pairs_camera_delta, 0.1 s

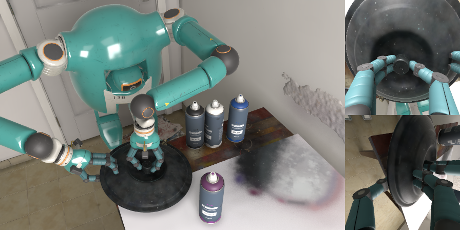R -207 187 954, 68 44 59, 70 -62 -34, 42, tips 0 -29 145, 12 30 146, -12 30 146. L -86 167 970, -2 81 58, -100 1 -4, 27, tips 0 22 145, 12 -22 146, -12 -23 147. Camera 817, -5 -75 -66

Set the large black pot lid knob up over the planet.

R: position x=+0 y=-18 z=-18 rotation rx=-0.1 ry=-0.5 rz=+0.5 grip=-16 thumb thumb_x=+0 thumb_y=+8 thumb_z=-2 index index_x=+0 index_y=-7 index_z=-1 middle middle_x=+0 middle_y=-7 middle_z=-1 | L: position x=+0 y=-20 z=-20 rotation rx=+0.1 ry=+0.3 rz=-0.3 grip=-15 thumb thumb_x=+0 thumb_y=-28 thumb_z=-13 index index_x=+0 index_y=+23 index_z=-9 middle middle_x=+0 middle_y=+24 middle_z=-9
